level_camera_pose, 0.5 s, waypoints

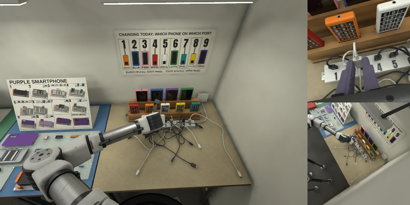R -5 625 520, -3 74 68, 100 0 4, 15. Base. Head -3 44. Camera 722, 0 69 72, 100 0 0
R499656380497574568600500504015 B500500500 E500500

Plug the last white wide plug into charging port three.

R499663383497571571600500505000
